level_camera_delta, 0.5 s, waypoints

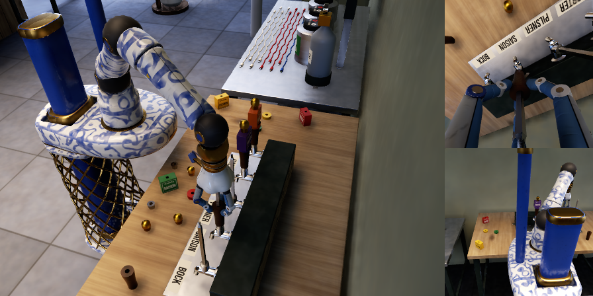R -40 734 614, 1 100 0, 98 -1 19, 28, tips 0 -22 146, 20 11 146, -19 11 146. Base. Camera 941, -3 66 75, 100 4 0

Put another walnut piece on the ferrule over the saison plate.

R500502499500500500506t500497500i503501500m498501500 B500500500
